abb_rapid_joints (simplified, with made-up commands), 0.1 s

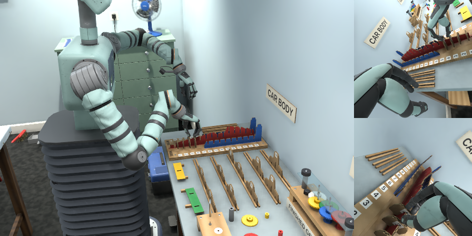R joints 24 14 -44 118 36 -118 88, 397 -38 53, 1 0 -100, 100 7 1, 11, tips 13 27 104, 18 51 105, 4 51 104. L joints 52 78 -59 128 78 -53 38, 407 193 137, 0 0 -100, -70 71 0, 30, tips 12 -18 105, 18 -60 106, 4 -61 105. Torso joints 286. Base. Camera 265 -1309 751, 5 90 -43, 100 -8 -5
T_ROB_R: MoveAbsJ [24.2,14.2,-43.8,118.2,35.7,-117.9,87.6], v10, fine, tool0;
T_ROB_R: g_MoveTo 11.2;
T_ROB_R: Set_thumb [12.9,27.2,104.3];
T_ROB_R: Set_index [17.7,51.1,105.4];
T_ROB_R: Set_middle [3.7,50.9,104.5];
T_ROB_L: MoveAbsJ [51.8,78.1,-59.3,128.5,77.6,-53.2,37.8], v10, fine, tool0;
T_ROB_L: g_MoveTo 29.8;
T_ROB_L: Set_thumb [12.5,-18.0,104.8];
T_ROB_L: Set_index [17.9,-60.2,106.0];
T_ROB_L: Set_middle [3.6,-60.5,105.5];
Set_torso [285.7];
Set_base [0.0,0.0,0.0];

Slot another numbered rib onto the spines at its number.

T_ROB_R: MoveAbsJ [24.1,14.4,-44.0,118.0,35.6,-117.4,87.5], v20, fine, tool0;
T_ROB_R: g_MoveTo 13.0;
T_ROB_R: Set_thumb [12.9,26.7,104.4];
T_ROB_R: Set_index [17.7,51.8,105.7];
T_ROB_R: Set_middle [2.7,52.9,105.4];
T_ROB_L: MoveAbsJ [51.9,78.0,-59.3,128.4,77.7,-53.3,37.7], v10, fine, tool0;
T_ROB_L: g_MoveTo 30.0;
T_ROB_L: Set_thumb [12.2,-18.1,104.8];
T_ROB_L: Set_index [17.9,-60.3,106.0];
T_ROB_L: Set_middle [3.9,-60.9,105.4];
Set_base [0.0,-0.1,0.0];
